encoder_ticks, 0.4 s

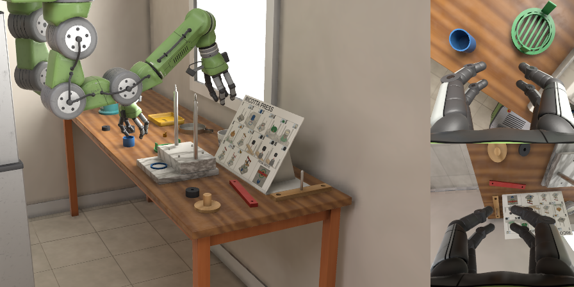R joints 1 -12 96 45 126 140 42, 564 -201 1134, 34 0 -94, 11 99 4, 29, tips 18 -23 146, 18 22 147, -18 22 146, -18 -23 147. L joints 29 -2 43 58 29 -94 118, 542 454 856, 30 16 -94, 48 -88 0, 55, tips 18 36 147, 18 -36 147, -18 -36 147, -18 36 147. Torso joints 768. Base. Camera -405 -1719 1540, 50 81 -30, 85 -53 0
2054,1912,3136,2564,3482,3644,2526,29,18,-23,146,18,22,147,-18,22,146,-18,-23,147,2381,2030,2533,2703,2372,980,3386,55,18,36,147,18,-36,147,-18,-36,147,-18,36,147,768,0,0,2048

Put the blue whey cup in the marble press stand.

2045,1906,3143,2566,3474,3648,2529,29,18,-22,146,18,23,147,-18,23,147,-18,-23,147,2388,2031,2531,2702,2377,982,3378,56,18,35,147,18,-36,147,-18,-36,147,-18,36,147,768,-13,49,2030
